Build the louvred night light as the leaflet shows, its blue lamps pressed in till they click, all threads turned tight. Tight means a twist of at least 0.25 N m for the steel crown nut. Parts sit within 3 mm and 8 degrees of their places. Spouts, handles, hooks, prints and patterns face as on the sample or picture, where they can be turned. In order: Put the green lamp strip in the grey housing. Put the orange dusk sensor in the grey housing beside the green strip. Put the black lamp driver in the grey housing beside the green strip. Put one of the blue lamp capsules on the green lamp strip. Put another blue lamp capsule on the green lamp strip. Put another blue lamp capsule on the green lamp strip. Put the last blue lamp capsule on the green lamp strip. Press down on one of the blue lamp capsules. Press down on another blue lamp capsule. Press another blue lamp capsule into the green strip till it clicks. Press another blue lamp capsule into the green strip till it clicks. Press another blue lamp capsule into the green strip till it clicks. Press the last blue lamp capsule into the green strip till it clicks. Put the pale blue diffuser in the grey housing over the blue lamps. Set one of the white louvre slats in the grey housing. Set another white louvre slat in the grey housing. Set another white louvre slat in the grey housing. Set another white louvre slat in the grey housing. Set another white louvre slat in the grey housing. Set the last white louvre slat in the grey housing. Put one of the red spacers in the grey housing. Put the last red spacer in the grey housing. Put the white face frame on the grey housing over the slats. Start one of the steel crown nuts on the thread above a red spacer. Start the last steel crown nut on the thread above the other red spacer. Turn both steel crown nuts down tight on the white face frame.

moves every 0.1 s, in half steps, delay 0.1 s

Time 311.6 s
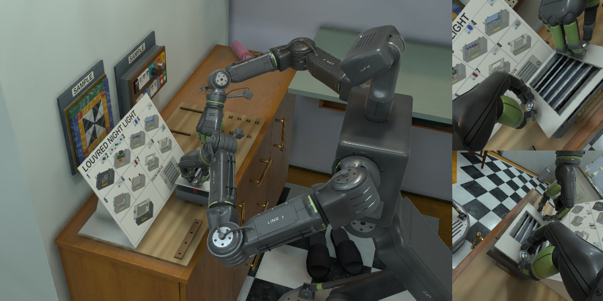C537 R494769607500600497468497405018t514529624i523562626m506562626r490543556l478542551e566707661 L480767568497600502574504433018t515470625i523436625m505438625r490457556l478459551e505741476

R503498499499568502500t501503499i500499499 L500498500502560501500
R502498501499558502500t502503499m500497498e510448497 L500498500502550501500i500502499
R504498500500552500500t502504499m500496498e503452493 L501498498500546500500t500497499m501501499
R505498498500552500500i499499499e501478496 L501498498500546500500
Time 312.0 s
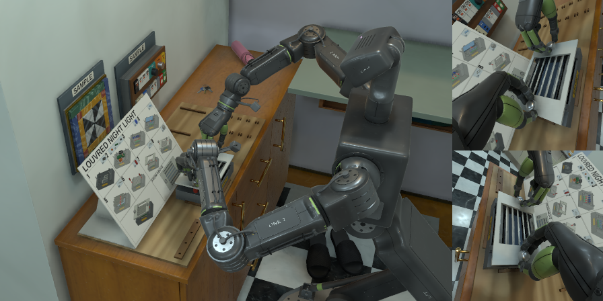C537 R494769607497600498425497434018t515529624i524562625m506562626r490543556l478542551e572697663 L479767568498600504536505407018t515471625i523437625m505438625r490457556l478459551e505739471

R503498497500556500500t500502500i500499500m500497499r500497510l501497508e504512506 L502498501500550500500m500502499
R503498499500558500500t500507499i500497500m500495498r500497509e498536506 L502496501500552500500t500497499i500499500m501500500r500503510l501502508
R503498499499560502500t501513497i500494499m500492497r500499504l501499504e494548504 L503496499500554500500t500491498i500501500m500502500r500503509
R503498499499568502500t502515495i499494498m500491496r500500497l501501498e484552498 L503498499500558500500t501485496i499505499m500505499r500501505l501501504
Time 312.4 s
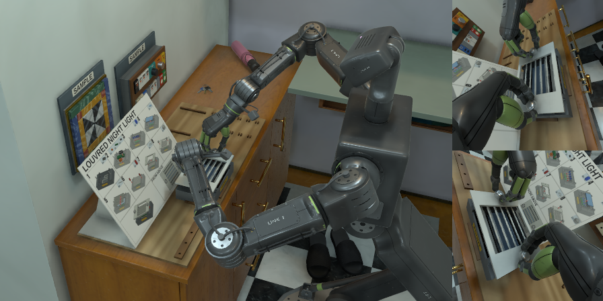C537 R494769607497600500404497473017t515530624i524562625m506563626r490540564l479539558e572700664 L479767568500600504496504400018t516470624i524436625m506438625r490459560l479460554e503737475

R503498499500586500500t501510497i499496498m500493497r500500497 L503498499500574500500t501480494i499508498m500508497r500499498l500499498
R501498498500602500500t501506498i499498499m500495498r500500497l501501498 L502498501500590500500t501483495i499507498r500500497
R501496498499610502500t500503499i499499499r500501497l500500498 L502498501500598500500t500486496i499505499m500506498r500500497
R501496498499608502500t500503499i500499500m500497499r500500498 L502498501500598500500t500492498i499503500m500504499l500500499
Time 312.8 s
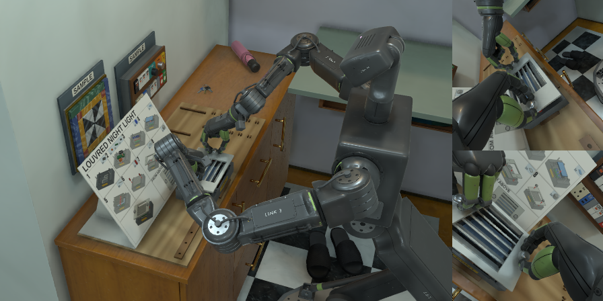C537 R494769607497600502407497537016t515531624i524562625m507563626r490541560l479540554e560706657 L479767568503600504443505418015t516468624i524437625m506438625r490459561l479460555e501733490

R501496498500592500500t500502500i500499500m500499500r500500501l500500501e428508437 L504498500500582500500t500497500i500501500m500501500r500500501l500500501
R503496499501562498500t501500500i500501500m500502500 L504496500499554502500t500501500i500499500m500499500
R503496499501506498500t501498500i500504500m500504500r500500502 L503496499499504502500t500503500i500497500m500496500
R503496499500454500500t501497500i500506500m500505500 L503498497499454502500t499505499i500494499m500494499
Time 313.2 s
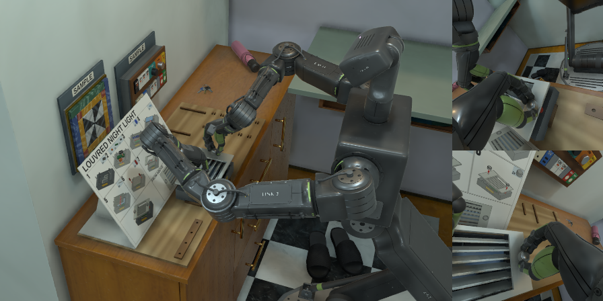C537 R494769607498600504440496580019t515529624i524562625m507564626r490541560l479540554e550707648 L479767568505600503411505454018t516470625i524437625m506438625r490460561l478460555e501728503

R504496500500414500500i500504500e564488556 L502498494499412502500t499505499i500494500m500494500r500500502l500500501e499534399
R504496500500392500500m500502500 L501496496499390502500t499503500i500498500l501501503
R503494499500390500500t500499500m500502500r500500502l500500502 L503496497500390500500r500500502
R502496501500394500500t500499500i500501500e570486541 L504498500503396499500i500501500r500500502l500501503
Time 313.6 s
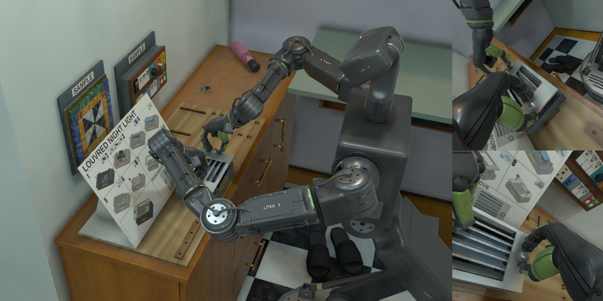C537 R494769607498600502408497538026t516527624i524567625m507568626r490541561l479540555e562705658 L479767568502600503447504415029t516475624i524431625m506431625r490460563l478460557e501733485

R499498502499408502500t500498500m499500499r500500502 L503498499503410499500r500500502
R499496502497426501500r500500502l500500502e531480514 L503498499503426499500r500500502l500500501e513514466
R500496500498436499500r500500502 L503498499500436500500
R500496500499438502500r500500502 L503498499500438500500
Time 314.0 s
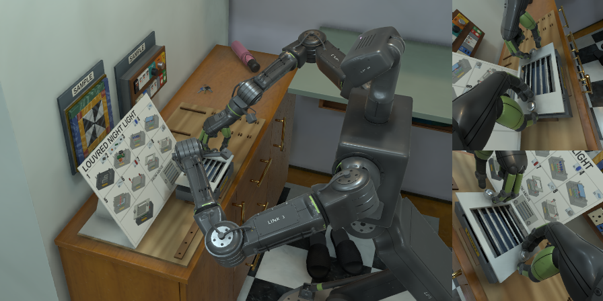C537 R494769607498600500404498472028t515525624i524568625m506569625r490540564l478540557e573702664 L480767568499600504511504401029t515475625i524432625m506431625r490460565l478461560e504737472

R500498500499438502500l500500501 L501498498500438500500
R500496500499438502500e496532500 L503498499500438500500
R501498498500438500500e486554497 L504498500500438500500
R503500499500436500500l501499501e480564490 L502498501500436500500
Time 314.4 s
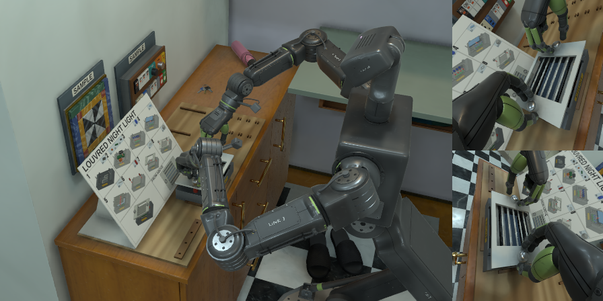C537 R494768607497600498426497433029t515525624i524568625m506569625r490540566l478540559e573704665 L480767568498600504554504416029t515475625i524432625m506431625r490460566l479461560e505739472

R501498498500420500500e462578475 L502498501500422500500
R501498498500402500500t500502500m500498500 L502498501500404500500t500496500i500502500m500502500
R501500498500390500500t500505500i500497500m500496500 L500498500500390500500t500494500i500504500m500505500
R499500497500384500500 L502502501500384500500i500504500e500506613
